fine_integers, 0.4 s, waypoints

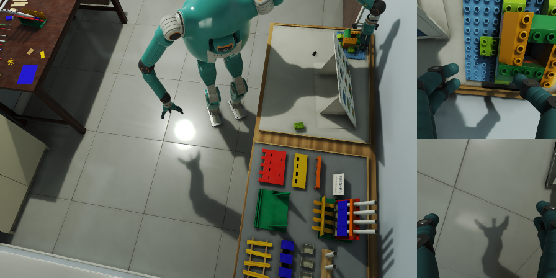R 71 -419 338, 0 0 -100, 1 100 0, 126, tips 0 -75 146, 12 74 147, -12 74 147. L 309 732 869, 5 -3 -100, -89 46 -6, 73, tips 0 46 146, 12 -44 146, -12 -44 147. Base. Camera 1244 -280 2304, -42 3 -91, 28 95 -10
7112,-41858,33799,-96,-31407,61,12610,0,-7491,14558,1152,7366,14673,-1152,7366,14673,30930,73165,86870,-16178,26537,-773,7266,0,4561,14567,1151,-4446,14649,-1151,-4384,14683,0,0,0

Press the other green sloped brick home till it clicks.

7160,-41835,33928,-1,-31416,-2,12610,0,-7487,14560,1152,7360,14675,-1151,7360,14675,30645,72206,89870,-15931,26323,-1411,4806,0,3464,14564,1151,-3170,14651,-1151,-3127,14686,-9,89,-1
